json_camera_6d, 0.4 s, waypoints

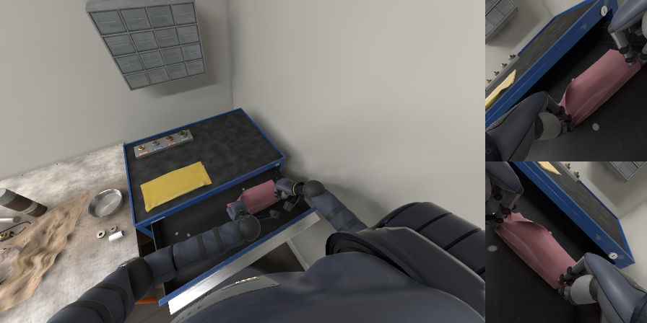R 171 162 769, 0 62 79, -60 -63 49, 0, tips 15 40 125, 26 50 126, 6 52 125, -10 43 56, -22 42 51. L -3 236 710, 0 62 79, 33 74 -58, 0, tips 13 -42 126, 23 -45 124, 5 -53 127, -10 -43 56, -22 -41 51. Base. Head -20 52. Camera 1576, 0 -62 -79
{"right": {"position": [0.171, 0.162, 0.769], "rotation": [-0.797, 0.477, -0.371, -0.604, -0.627, 0.492], "gripper": 0.000, "thumb": [0.015, 0.040, 0.125], "index": [0.026, 0.050, 0.126], "middle": [0.006, 0.052, 0.125], "ring": [-0.010, 0.043, 0.056], "little": [-0.022, 0.042, 0.051]}, "left": {"position": [-0.003, 0.236, 0.710], "rotation": [0.945, -0.257, 0.204, 0.328, 0.744, -0.582], "gripper": 0.000, "thumb": [0.013, -0.042, 0.126], "index": [0.023, -0.045, 0.124], "middle": [0.005, -0.053, 0.127], "ring": [-0.010, -0.043, 0.056], "little": [-0.022, -0.041, 0.051]}, "base": [0.000, 0.000, 0.000], "head": [-0.349, 0.906]}

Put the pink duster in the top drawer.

{"right": {"position": [0.191, 0.198, 0.755], "rotation": [-0.796, 0.478, -0.371, -0.605, -0.635, 0.480], "gripper": 0.000, "thumb": [0.017, 0.058, 0.118], "index": [0.022, 0.041, 0.122], "middle": [0.005, 0.044, 0.121], "ring": [-0.011, 0.041, 0.056], "little": [-0.021, 0.041, 0.051]}, "left": {"position": [0.016, 0.272, 0.697], "rotation": [0.945, -0.257, 0.203, 0.328, 0.744, -0.582], "gripper": 0.000, "thumb": [0.016, -0.062, 0.118], "index": [0.021, -0.039, 0.121], "middle": [0.005, -0.041, 0.121], "ring": [-0.010, -0.042, 0.056], "little": [-0.021, -0.041, 0.051]}, "base": [0.000, 0.000, -0.001], "head": [-0.349, 0.906]}
